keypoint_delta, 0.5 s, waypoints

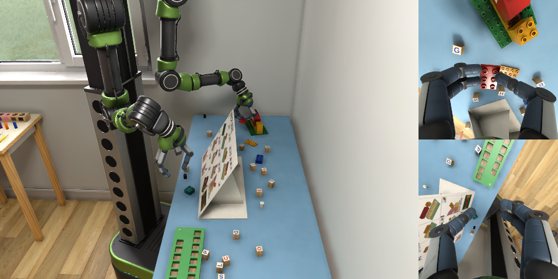R -134 655 883, 1 100 0, -90 1 -43, 43, tips 0 -31 145, 12 30 147, -12 30 147. L 154 852 1562, -1 100 0, 83 1 -56, 21, tips 0 19 129, 12 -19 131, -12 -19 131. Base. Camera 1693, -2 53 85, 100 3 0

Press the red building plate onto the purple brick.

R500500500504500502496500498t500500500i500501500m500501500 L563475602491501525507501474t500490495i500508496m500508496 B500500500
